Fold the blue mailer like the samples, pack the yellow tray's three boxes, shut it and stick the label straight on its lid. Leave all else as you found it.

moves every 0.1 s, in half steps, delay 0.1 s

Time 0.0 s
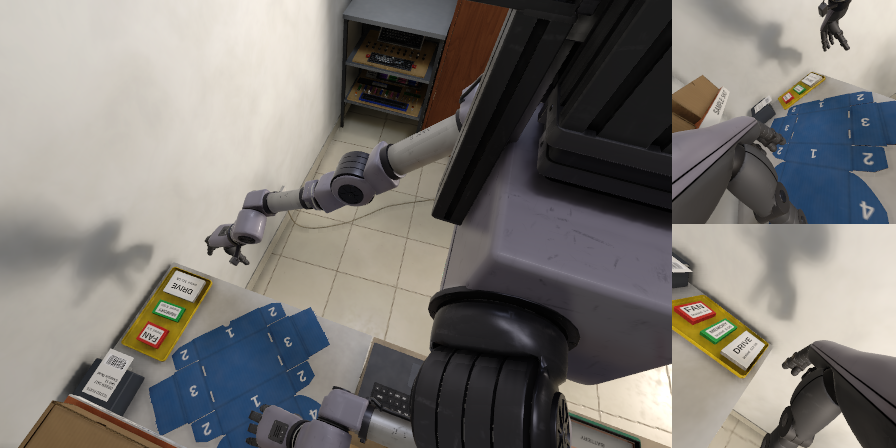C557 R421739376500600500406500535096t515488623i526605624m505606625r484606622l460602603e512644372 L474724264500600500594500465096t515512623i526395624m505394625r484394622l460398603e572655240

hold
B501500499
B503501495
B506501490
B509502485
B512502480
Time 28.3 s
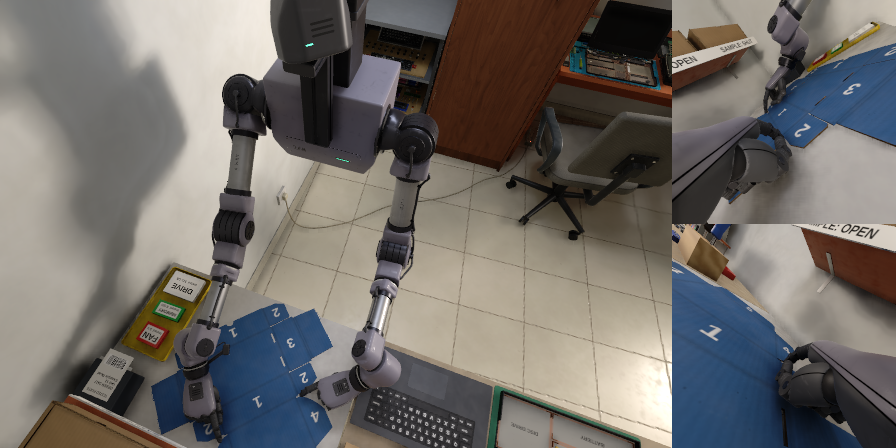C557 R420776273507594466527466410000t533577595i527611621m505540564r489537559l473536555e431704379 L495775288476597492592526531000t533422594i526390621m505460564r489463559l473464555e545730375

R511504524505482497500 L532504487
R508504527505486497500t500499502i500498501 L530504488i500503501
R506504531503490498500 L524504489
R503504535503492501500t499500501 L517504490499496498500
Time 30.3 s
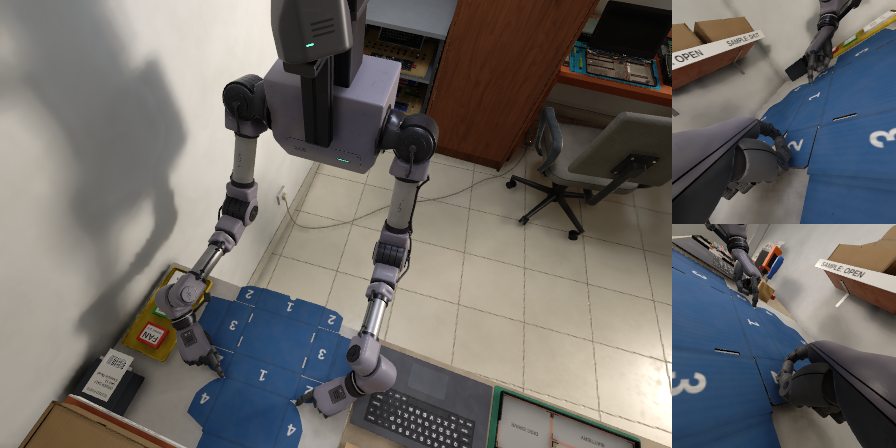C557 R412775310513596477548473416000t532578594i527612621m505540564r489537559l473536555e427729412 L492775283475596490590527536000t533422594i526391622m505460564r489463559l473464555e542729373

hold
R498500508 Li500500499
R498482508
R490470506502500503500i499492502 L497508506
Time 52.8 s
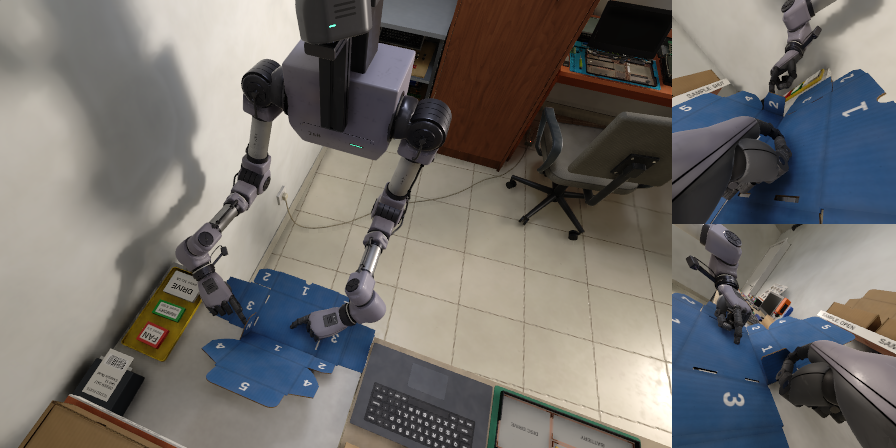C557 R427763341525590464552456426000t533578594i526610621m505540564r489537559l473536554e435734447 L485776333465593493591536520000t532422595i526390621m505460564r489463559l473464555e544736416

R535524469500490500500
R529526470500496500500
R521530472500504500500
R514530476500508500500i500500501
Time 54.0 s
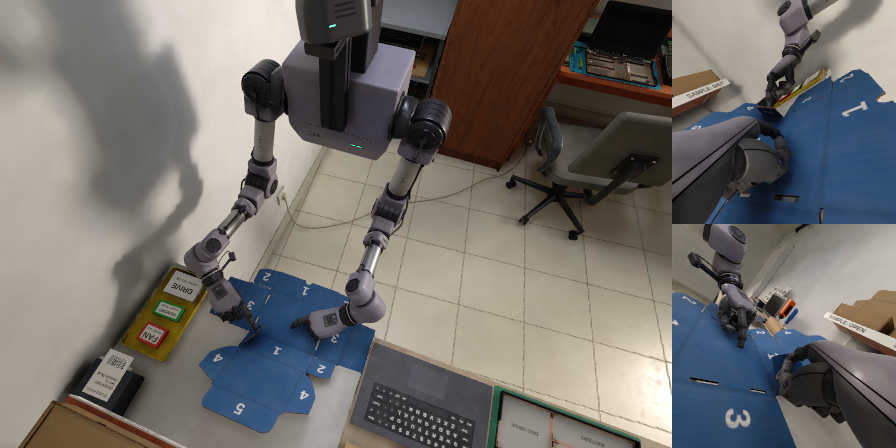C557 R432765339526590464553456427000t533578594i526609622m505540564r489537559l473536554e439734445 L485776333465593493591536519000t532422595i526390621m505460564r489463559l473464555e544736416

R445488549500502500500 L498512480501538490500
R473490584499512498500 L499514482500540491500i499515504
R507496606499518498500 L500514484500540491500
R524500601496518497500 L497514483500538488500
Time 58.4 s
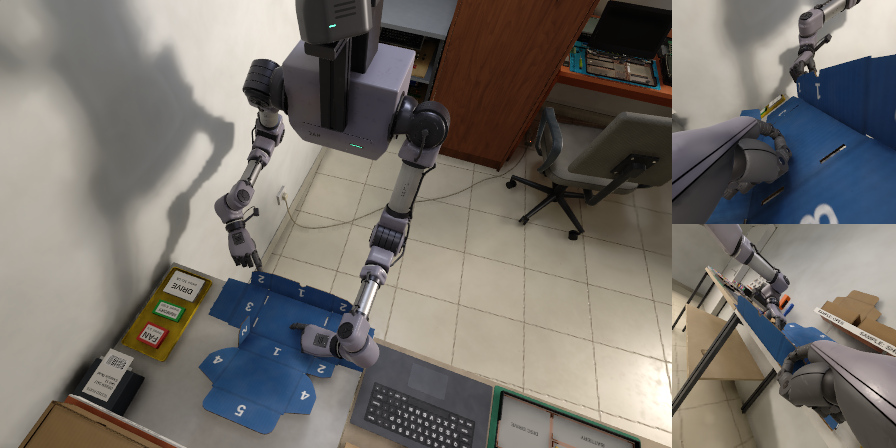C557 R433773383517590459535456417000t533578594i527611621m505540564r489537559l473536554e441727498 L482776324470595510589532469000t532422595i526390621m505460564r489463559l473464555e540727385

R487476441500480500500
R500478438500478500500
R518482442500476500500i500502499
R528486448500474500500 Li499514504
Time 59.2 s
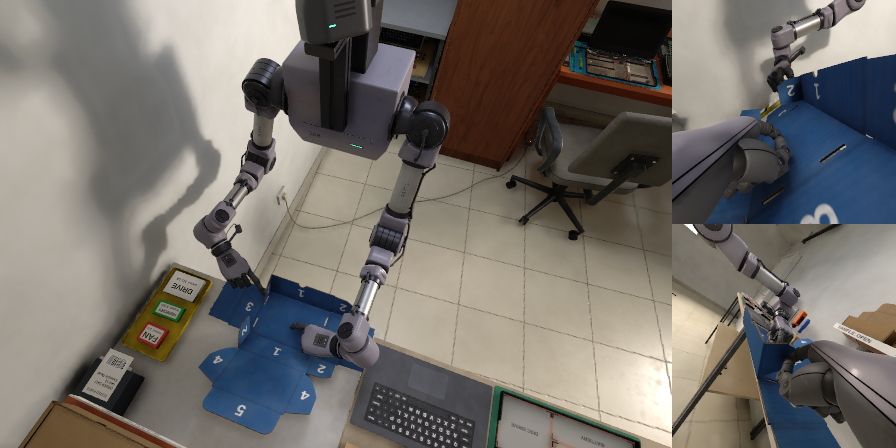C557 R436767364529590467559456433000t533578594i526610622m505540564r489537559l473536554e436735469 L482776324470595510589532469000t532422595i526390621m505460564r489463559l473464555e540727385

R505502504i500502499
hold
Ri500500499
Ri500499500
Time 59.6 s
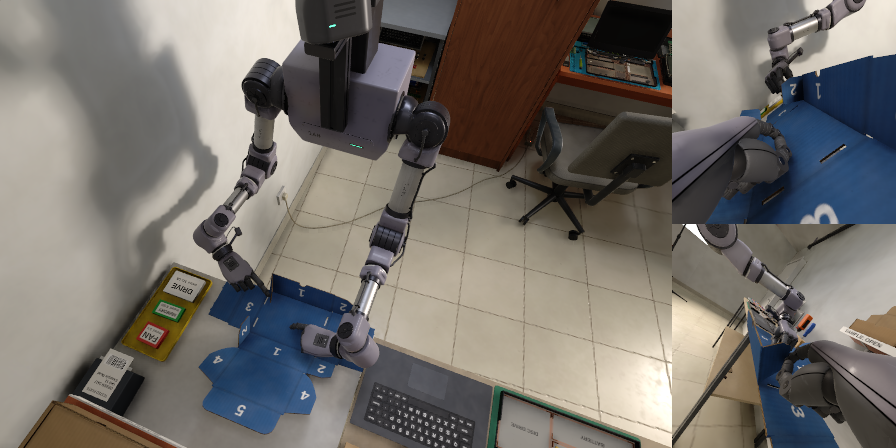C557 R438767362530590468562456435000t533578594i527612621m505540564r489537559l473536554e437735466 L483776324470595510589532469000t532422595i526390621m505460564r489463559l473464555e540727385

R503502501500494500500
R510502494501482502500
R516502489501470502500
R519504485501466502500i500499500
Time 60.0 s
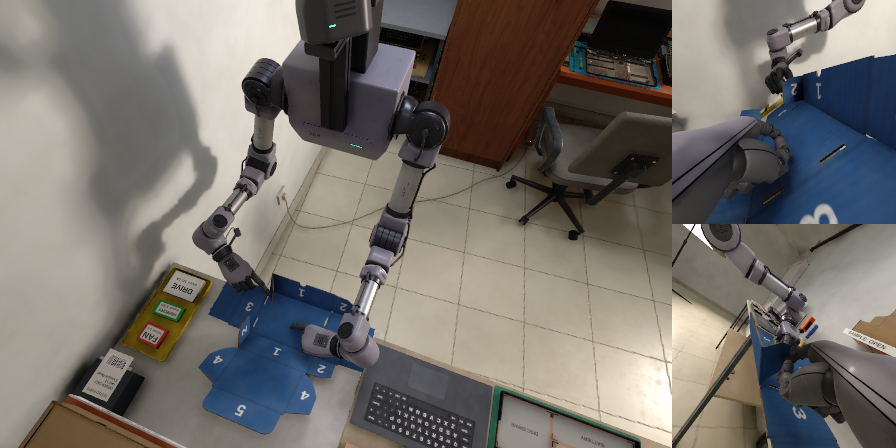C557 R439767362532590470565456438000t533578594i527611621m505540564r489537559l473536554e437735464 L482776324470595510589532469000t532422595i526390621m505460564r489463559l473464555e540727385

R521504488502464503500
R525502495506466506500
R528502505508468510500i500500501
R530504513506472510500
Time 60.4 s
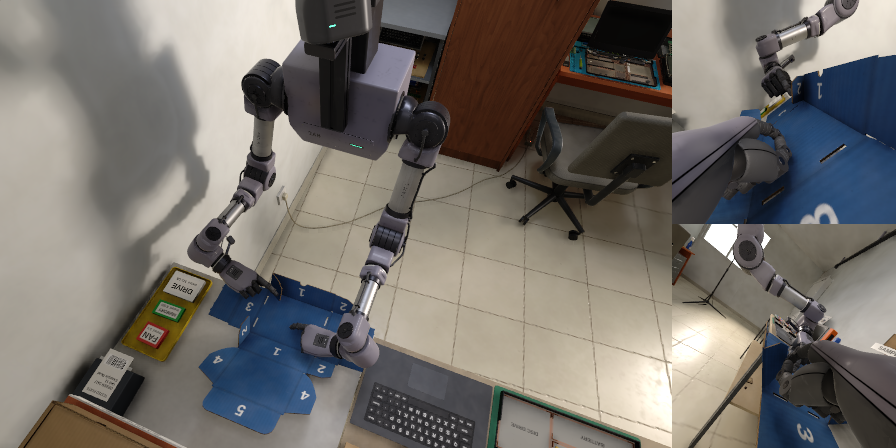C557 R443768360536591480580459456000t533578594i526609621m505540564r489537559l473536554e438735451 L482776324470595510589532469000t532422595i526390621m505460564r489463559l473464555e540727385

R525506516505478509500
R515504510503488505500
R499500503500502500500i500501500
R485498497497516495500i500501499
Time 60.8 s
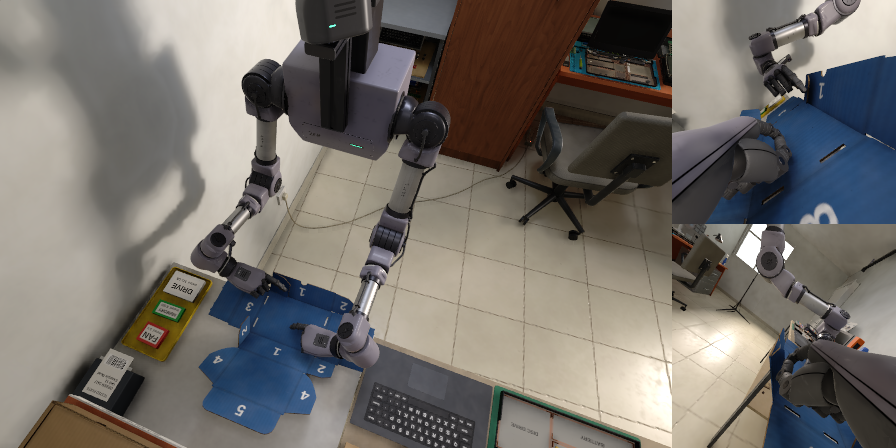C557 R448768362533594488588465467000t533578594i526609622m505540564r489537559l473536554e443735446 L483776324470595510589532469000t532422595i526390621m505460564r489463559l473464555e540727385

R475498496497526490500i500502499
R470498496496530489500
R473498501495532491500i500499500
R480498509495532496500i500499500
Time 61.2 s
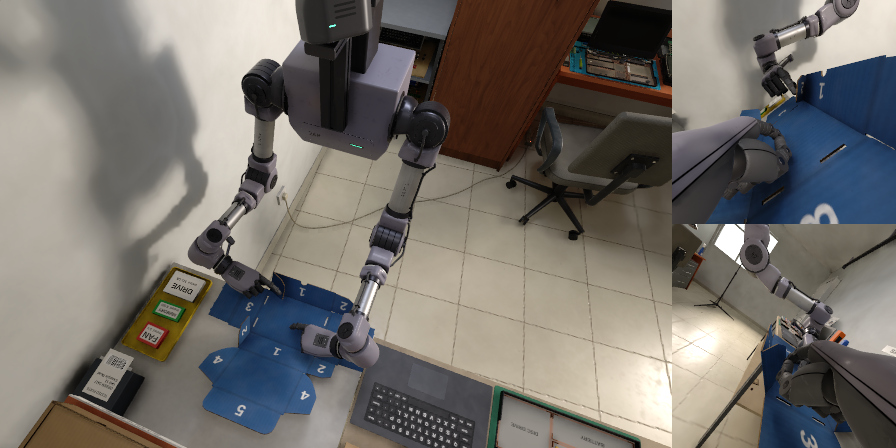C557 R443768360535592480580460455000t533578594i527612621m505540564r489537559l473536554e438735452 L483776324470595510589532469000t532422595i526390621m505460564r489463559l473464555e540727385

R484498516496532497500i500499500
R485500518498534497500
R478500522499534498500
R463502532500534500500
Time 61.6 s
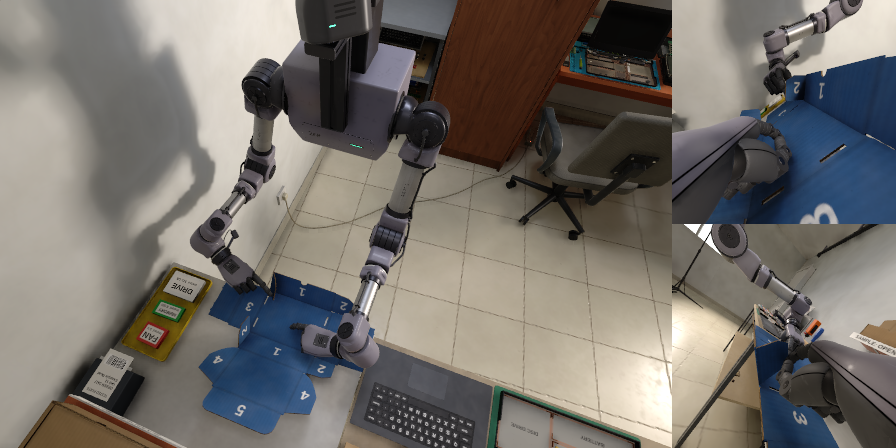C557 R439767362532590471566456439000t533578594i526610621m505540564r489537559l473536554e436735463 L482776324470595510589532469000t532422595i526390621m505460564r489463559l473464555e540727385

R459502534498528501500
R474502524
R493502508500504500500
hold
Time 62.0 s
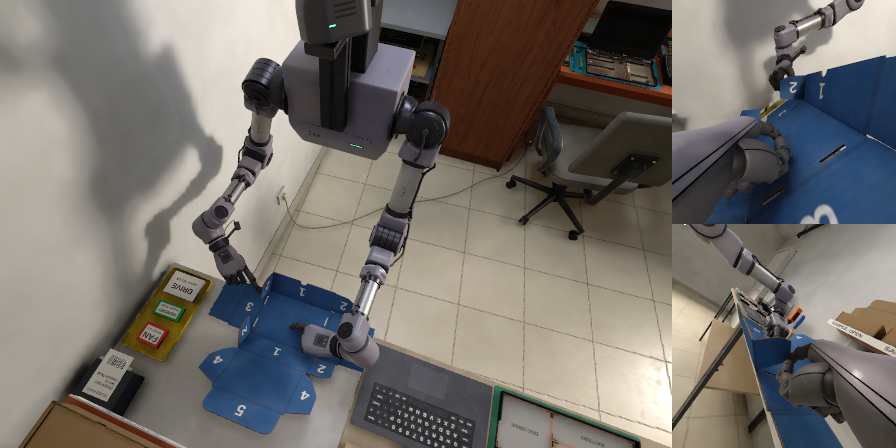C557 R432767367526590465554456428000t533578594i526610621m505540564r489537559l473536554e432733476 L482776325470595510589532469000t532422595i526390621m505460564r489463559l473464555e540727385

hold
R501502502500500500500
hold
R502496508500498500500
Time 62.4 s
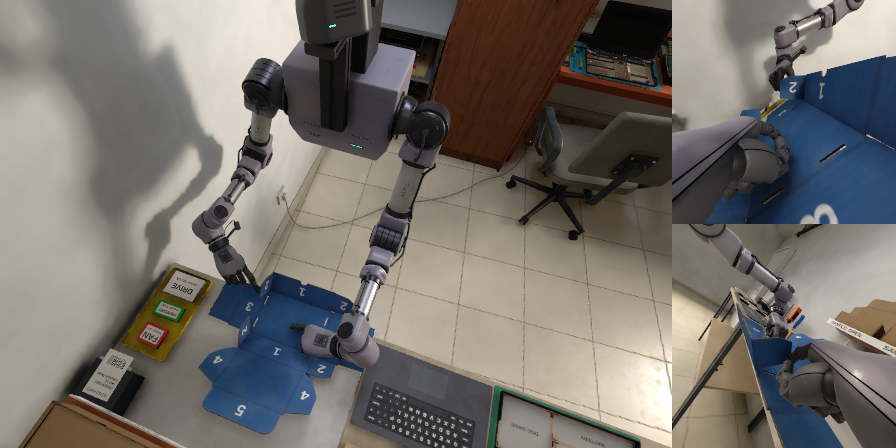C557 R431767367526590465553456428000t533578594i526610621m505540564r489537559l473536554e432733475 L483776324470595510589532469000t532422595i526390621m505460564r489463559l473464555e540727385

R506476531503492501500
R511456549505484504500
R518446540505478504500
R522448511507476505500
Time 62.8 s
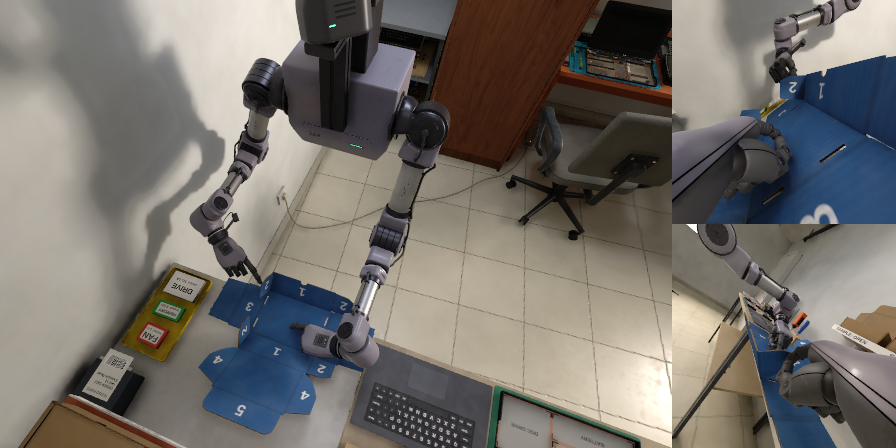C557 R433761373527591468560459431000t533578594i526610621m505540564r489537559l473536554e429731480 L482776325470595510589532469000t532422595i526390621m505460564r489463559l473464555e540727385

R530450467508472507500
R536454434509468509500
R546462417508466510500
R550476417508468510500
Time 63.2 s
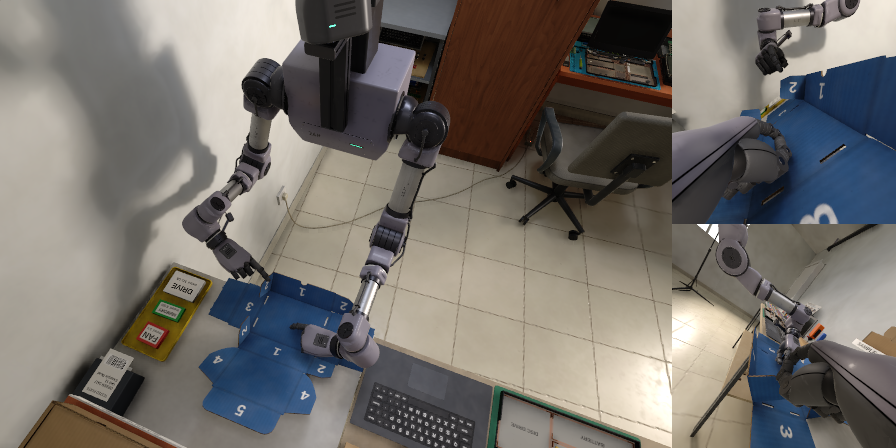C557 R439751366527594479575466443000t533578594i526610621m505540564r489537559l473536554e432734465 L483776324470595510589532469000t532422595i526390621m505460564r489463559l473464555e540727385

R560492419508468510500
R565506420507470508500
R565524427505472504500
R554542438501476502500
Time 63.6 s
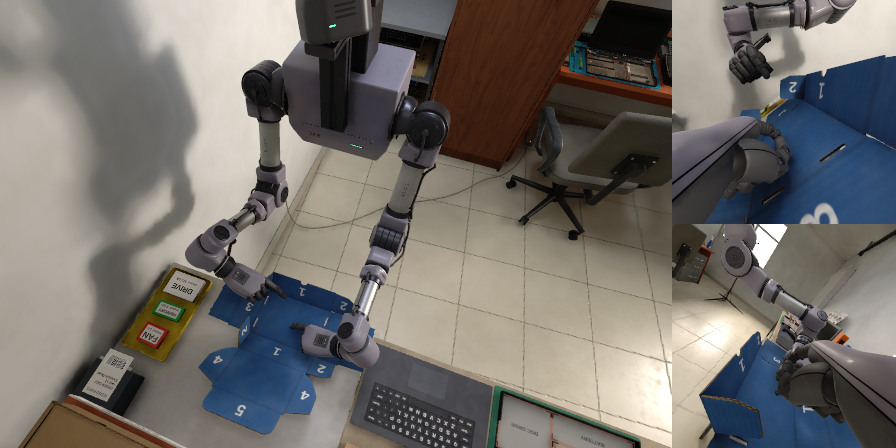C557 R451750349525596489587472460000t533578594i526610621m505540564r489537559l473536554e449733433 L483776324470595510589532469000t532422595i526390621m505460564r489463559l473464555e540727385

R538568458500486500500
R523586476500494500500
R513590490
R506572494
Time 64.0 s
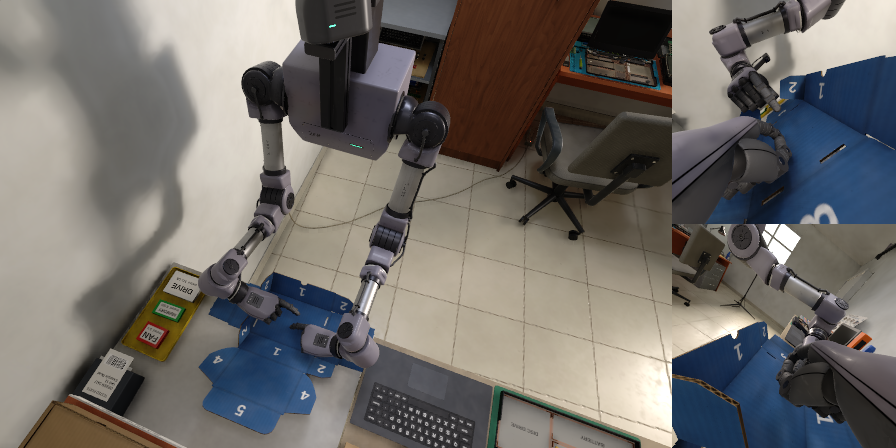C557 R459765340526596492591472469000t533578594i526610621m505540564r489537559l473536554e455728422 L483776324470595510589532469000t532422595i526390621m505460564r489463559l473464555e540727385

R503554501499502503500
R500536504
R501526506499500503500
R499522507 L506510506
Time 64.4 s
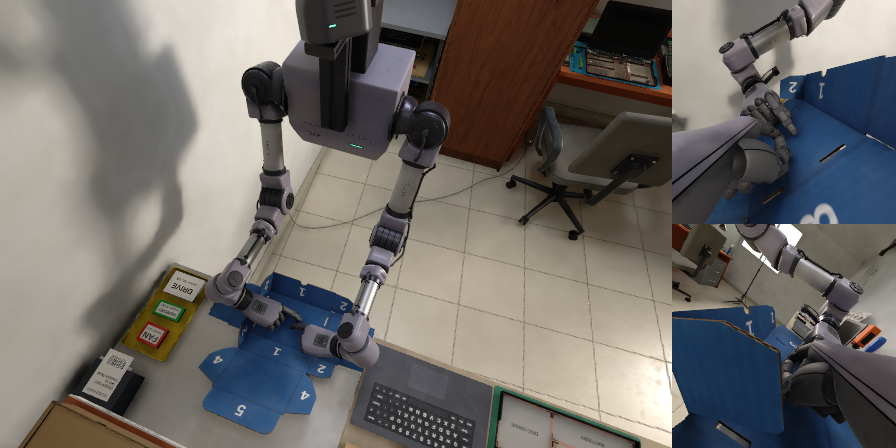C557 R459775340525596492591473469000t533578594i527611621m505540564r489537559l473536554e455728422 L483776324470595510589532469000t532422595i526390621m505460564r489463559l473464555e540727385

R501516506501500502500i500498501 L505492504
R504512507i500497501 L507470501
Ri500496502 L516442496
L525424495499498498500i500499500
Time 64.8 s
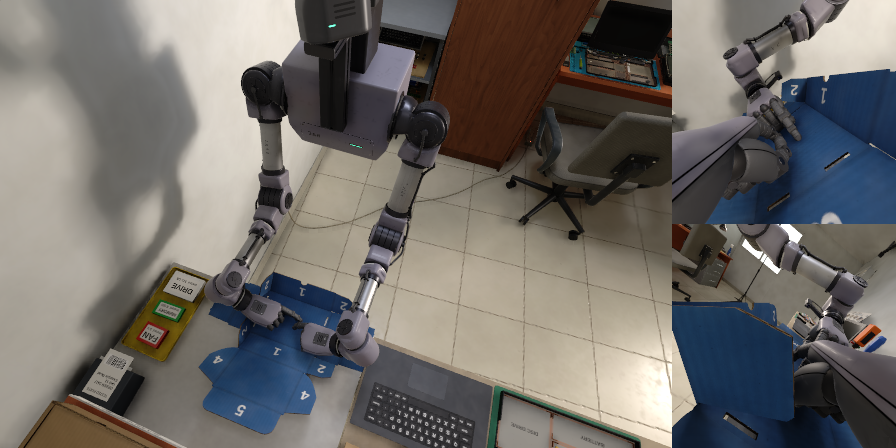C557 R459776340526596491591472469000t533578594i527615619m505540564r489537559l473536554e454728422 L483772324472595510590530468000t532422595i525402625m505460564r489463559l473464555e540727385

L532430500500492500500i501491498
Ri499494503 L539446508501484502500i501490497
Ri499493503 L545462516502474503500i501491497
Ri499492504 L553472521501468506500i501494498
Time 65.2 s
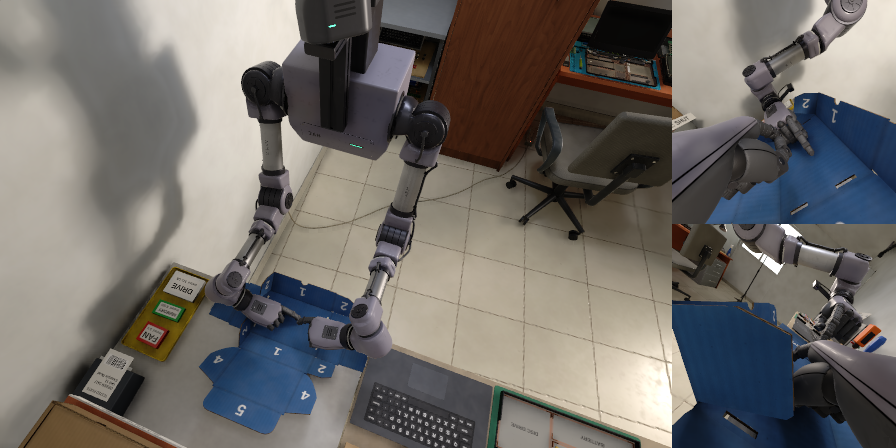C557 R459776340526596491591472469000t533578594i527615619m505540564r489537559l473536554e454728422 L490758325470595507592530476000t532422595i526394623m505460564r489463559l473464555e545729388

Ri499491504 L553478525501466506500
Ri499490504 L551478526501466506500
Ri499489504 L550478525501466506500
Ri499488504 L556482526501466506500
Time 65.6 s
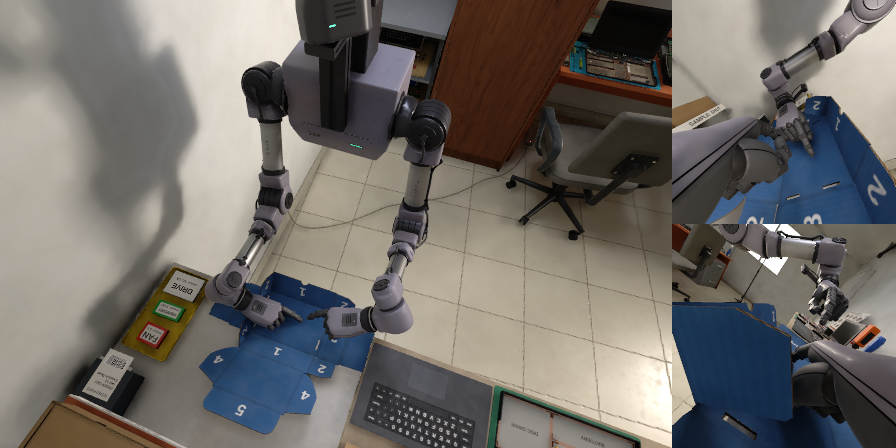C557 R459776340527596491591472469000t533578594i527614620m505540564r489537559l473536554e454728422 L500753329466594500594534499000t532422595i526390621m505460564r489463559l473464555e560734399

Ri499489504 L564492528501470506500
Ri499488504 L572504531501474506500
Ri499488504 L587514534500476504500
Ri499487504 L596522536500478504500
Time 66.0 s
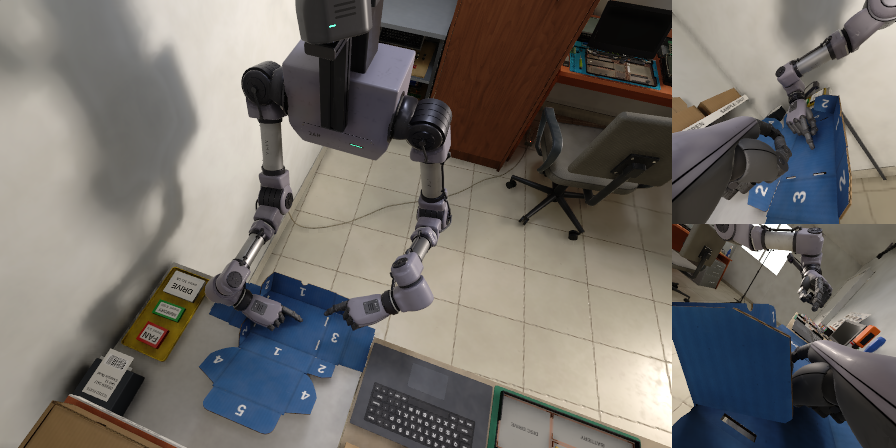C557 R459776340527596491591472469000t533578594i527613620m505540564r489537559l473536554e454728422 L513751335463592493591538519000t532422595i526390621m505460564r489463559l473464555e580734412

L594526537497480504500
Ri499487504 L585534537497482504500
Ri499487504 L563552538498488505500
L542572538498492505500
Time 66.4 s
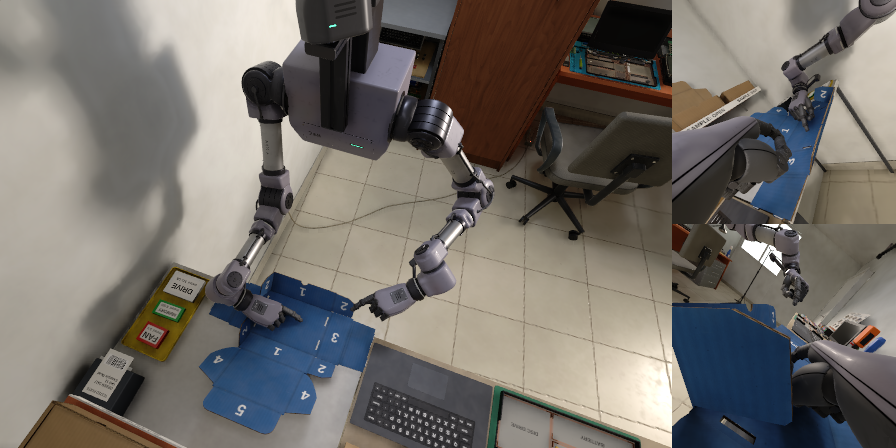C557 R460776340527596491591471469000t533578594i527612621m505540564r489537559l473536554e454728422 L532757342462591486586540530000t532422595i526390621m505460564r489463559l473464555e611719422

Ri499487504 L521590538498496505500
Ri499486504 L512590537
L504556523499500503500
hold
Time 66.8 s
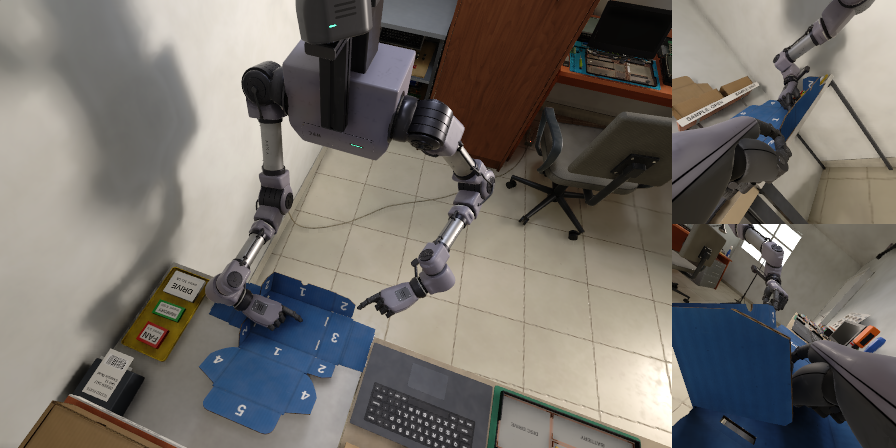C557 R460775340527596491591471469000t533578594i527611621m505540564r489537559l473536554e454728422 L536774349459590484584544532000t532422595i526390621m505460564r489463559l473464555e613717431

Ri498485505
L501500502
L495500503
L472502504
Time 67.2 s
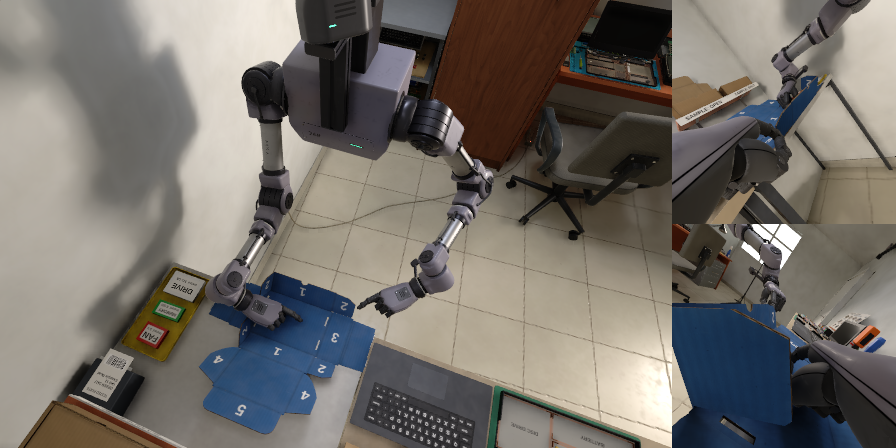C557 R460775340527596491591471469000t533578594i527611621m505540564r489537559l473536554e454728422 L536775349459590484584544532000t532422595i526390621m505460564r489463559l473464555e612718431

Ri498485505 L452500497500504500500
L455488477500512500500
L470472455500518500500
Ri498483505 L473464451500520500500
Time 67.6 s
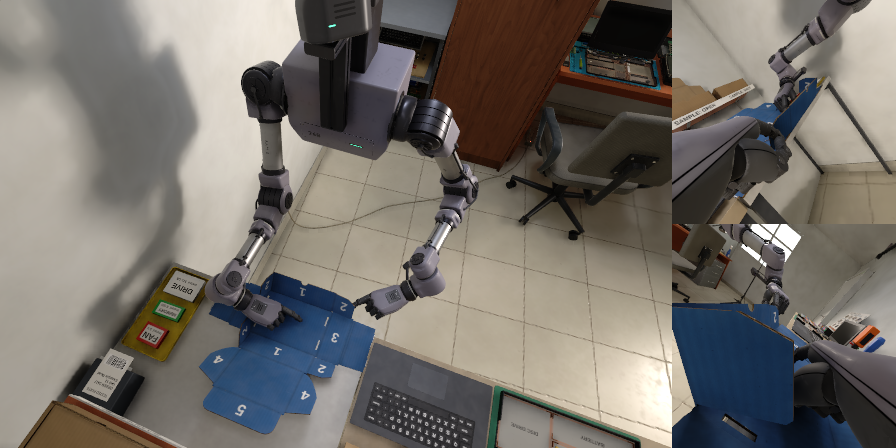C557 R459775340527596491591471469000t533578594i527612621m505540564r489537559l473536554e454728422 L528773346458590486585544527000t532422595i526390622m505460564r489463559l473464555e603724431

L461466460502520499500
L448470469502522499500
Ri499486504 L444476478500524500500i500498499
L442484491500528500500
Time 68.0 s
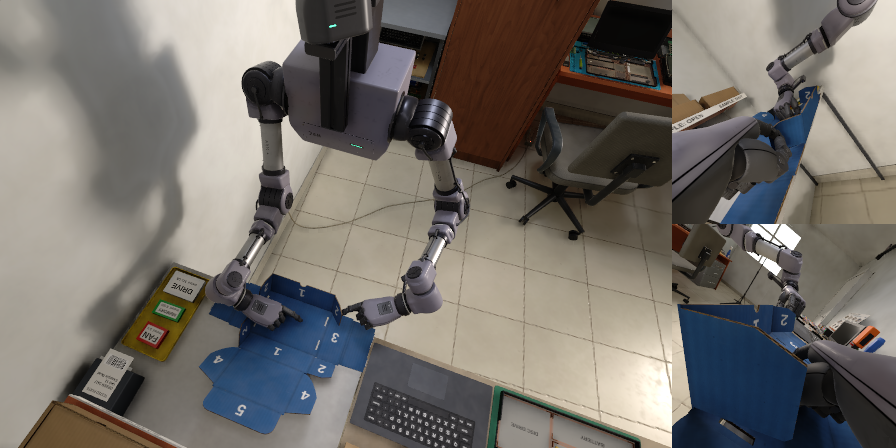C557 R460775340527596491591471469000t533578594i526611622m505540564r489537559l473536554e454728422 L519767338457590493589544514000t532422595i526392622m505460564r489463559l473464555e594729418

L441492501500532500500i500497498
L443502509501534497500i500496498
L451508516500534496500
Ri499486503 L461510520501534493500i500498499
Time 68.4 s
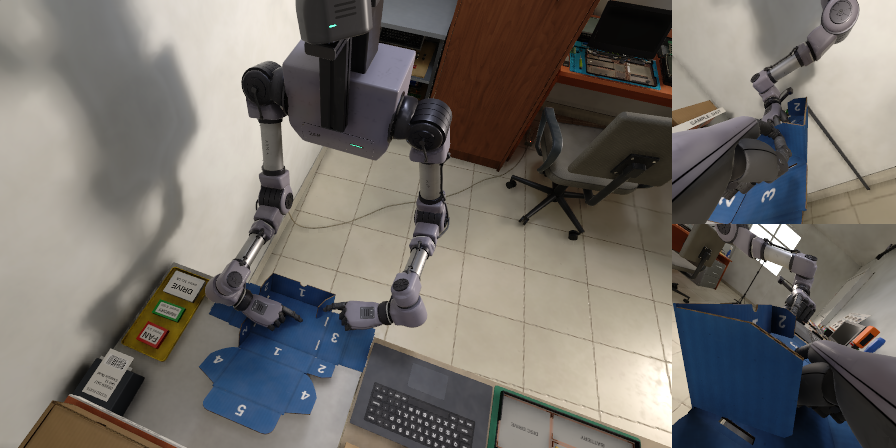C557 R460775340527596491591471469000t533578594i527611621m505540564r489537559l473536554e454728422 L508766339457590503590543493000t532422595i526390621m505460564r489463559l473464555e578734410

L471512521499532489500i500499500
Ri498485504 L480514525498530488500
Ri498485504 L488514527498524488500
Ri498484504 L495508516499514494500
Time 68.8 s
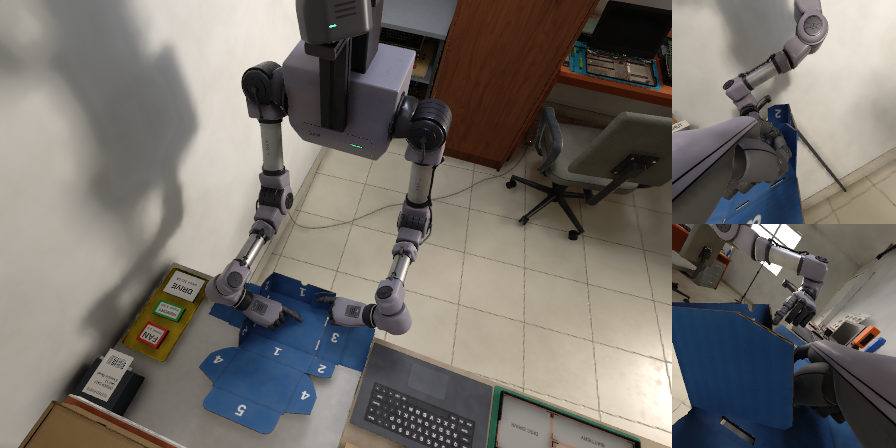C557 R460775340527596491591471469000t533578594i527611621m505540564r489537559l473536554e454728422 L502768343465593511589536472000t532422595i527389621m505460564r489463559l473464555e564735405

L500502504499502498500
L510496492502488503500
Ri498483505 L515490485503478510500i500501501
Ri498484505 L521488479502472512500
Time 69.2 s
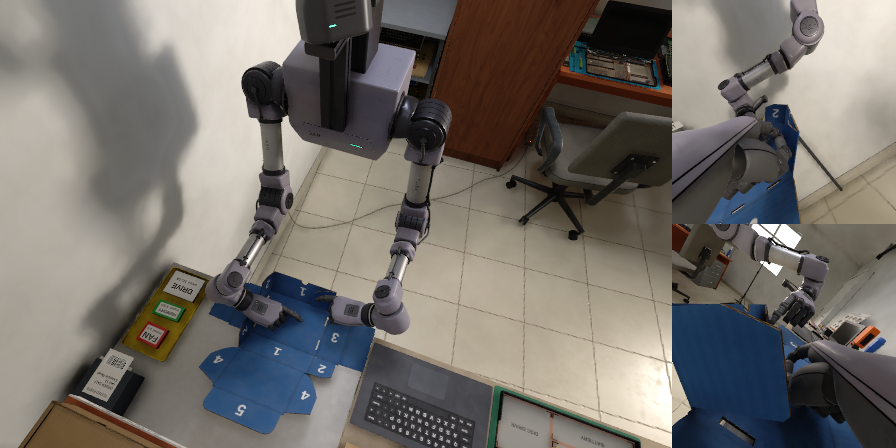C557 R460775340527596491591471469000t533578594i526610621m505540564r489537559l473536554e455728422 L503768343465593510589536474000t532422595i527388621m505460564r489463559l473464555e562735405

L523488480502470512500i500502501
L530490483502468508500i500501500
L541492487501468506500
L556496489499470503500
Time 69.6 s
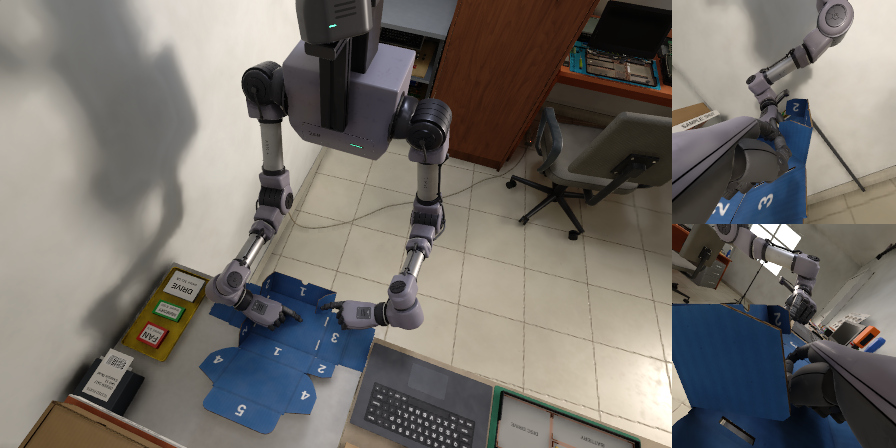C557 R460775340527596491591471469000t533578594i527611621m505540564r489537559l473536554e454728422 L508765338457590503590543494000t532422595i526390621m505460564r489463559l473464555e575734408

Ri498483505 L562500484500470500500
L549500452500474500500
L528498418500480500500
L516496397499486498500
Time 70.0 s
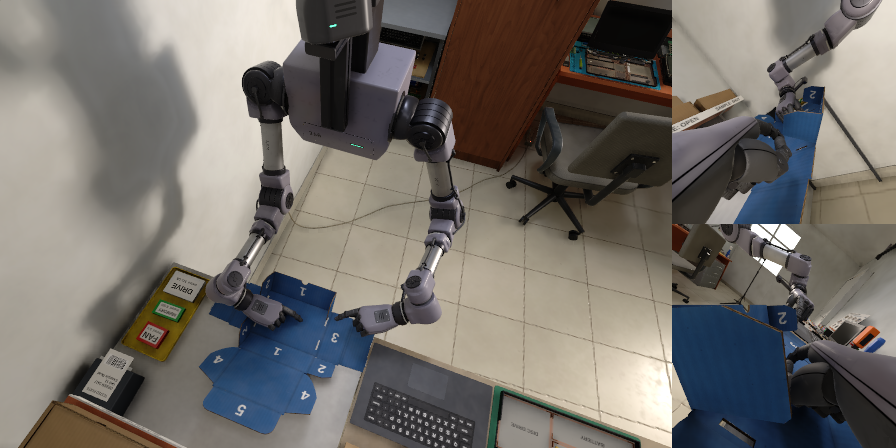C557 R460775340527596491590471469000t533578594i526610621m505540564r489537559l473536554e454728422 L519765331457590495589543512000t532422595i526390621m505460564r489463559l473464555e589730411

L513498396499486498500
L508508399499488498500
L500518402501492497500
L491526406500498496500
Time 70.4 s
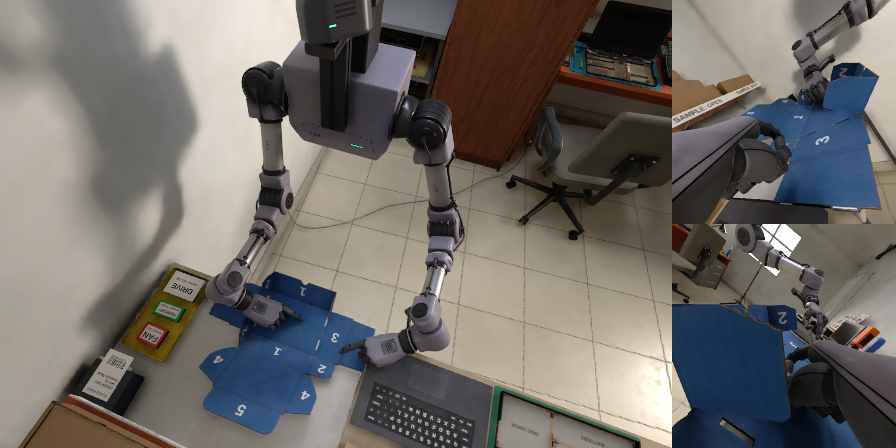C557 R460775340527596491591471469000t533578594i526610621m505540564r489537559l473536554e454728422 L521765309458590491588543520000t532422595i526390621m505460564r489463559l473464555e585728395

L484530410501506493500
L478532423500518488500
L471530440501526486500
L464520481501520490500
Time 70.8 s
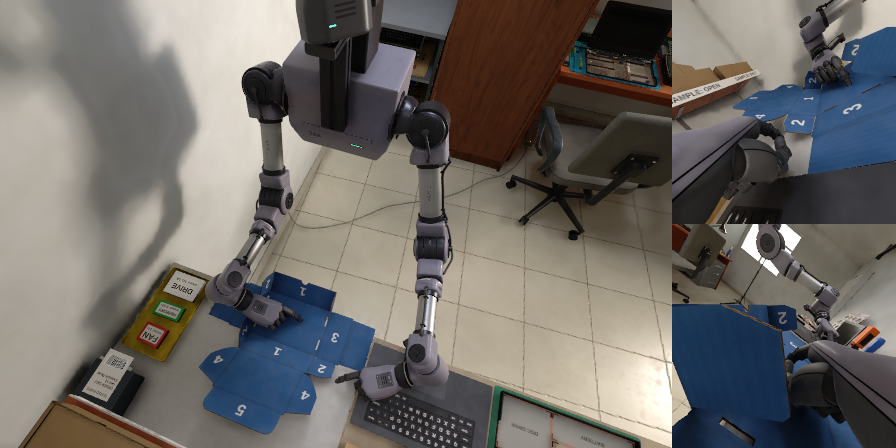C557 R460775340527596491591471469000t533578594i526610621m505540564r489537559l473536554e454728422 L518772291463593495592538513000t532422595i526390621m505460564r489463559l473464555e571723375

L465506519
L483492544499500503500
L498472545498500508500
L498466549500500512500
